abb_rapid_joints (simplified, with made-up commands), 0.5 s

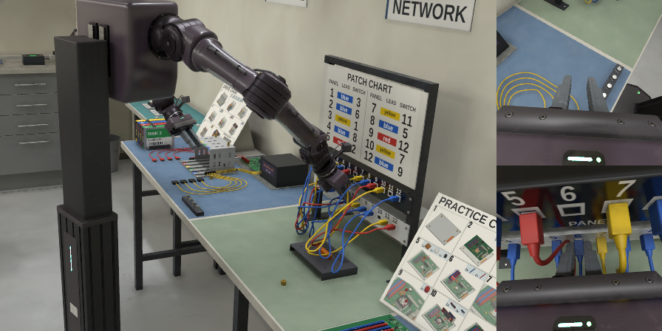R joints 7 73 -41 94 -14 -30 95, 506 -466 162, 61 -20 -77, -30 -95 0, 13. L joints 53 69 -93 104 -23 19 39, 410 162 193, 16 -75 -64, -98 -20 -1, 23. Torso joints 926. Base. Camera -871 -1471 805, 65 69 -31, 73 -68 4
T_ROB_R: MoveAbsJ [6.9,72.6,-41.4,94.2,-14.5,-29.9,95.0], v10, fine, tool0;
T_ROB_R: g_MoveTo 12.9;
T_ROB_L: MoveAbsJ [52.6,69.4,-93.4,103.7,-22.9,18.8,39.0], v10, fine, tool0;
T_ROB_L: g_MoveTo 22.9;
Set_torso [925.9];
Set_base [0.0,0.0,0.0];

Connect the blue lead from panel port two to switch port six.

T_ROB_R: MoveAbsJ [6.4,72.5,-41.5,94.5,-12.6,-30.9,94.4], v10, fine, tool0;
T_ROB_R: g_MoveTo 0.0;
T_ROB_L: MoveAbsJ [52.7,69.2,-93.4,103.5,-22.9,18.8,39.0], v10, fine, tool0;
Set_base [0.2,-0.1,0.1];
